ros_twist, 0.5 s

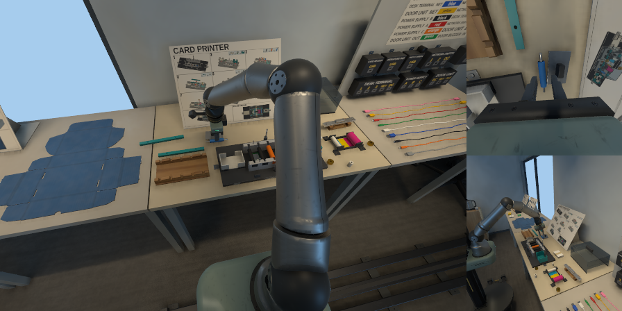R 647 82 46, 18 0 -98, 98 -2 18, 28. Base. Head -11 50. Camera 8 135 671, 62 -13 -77, -20 -98 0

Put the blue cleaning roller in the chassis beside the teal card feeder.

twist: {linear: {x: 0.003, y: 0.000, z: -0.054}, angular: {x: -0.02, y: 0.01, z: -0.02}}
gripper: {position: 0.028}
cmd_vel: {linear: {x: 0.000, y: 0.000}, angular: {z: 0.000}}
head: {pan: 0.00, tilt: 0.00}
